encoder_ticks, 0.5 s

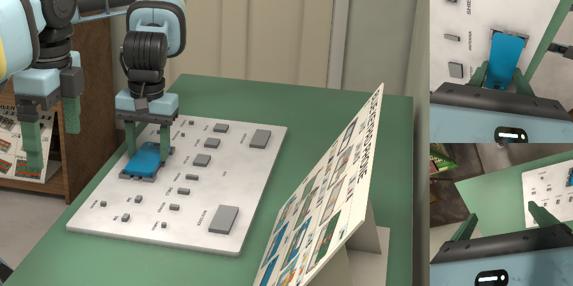R joints 150 48 -89 123 -63 98 -103, 387 -191 1019, 0 0 -100, 0 100 0, 110. L joints 131 42 -102 127 -88 81 -6, 403 154 838, -1 0 -100, -100 0 1, 55. Torso joints 326. Base. Camera 832 -1027 1468, -22 87 -44, 97 25 1
3757,2597,1035,3450,1337,3159,876,110,3539,2525,889,3490,1045,2974,1980,55,326,0,0,2048

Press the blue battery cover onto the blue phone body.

3757,2597,1034,3450,1336,3158,876,110,3536,2525,888,3490,1040,2972,1982,70,326,0,0,2048
